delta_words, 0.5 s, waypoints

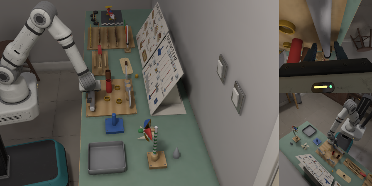R -251 1132 1477, -2 77 64, -99 6 -11, 46. Base. Camera 1167, 1 61 79, 100 -1 0

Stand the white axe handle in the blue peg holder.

R down 12 away 2 tipaway 0 close 28 B500500500
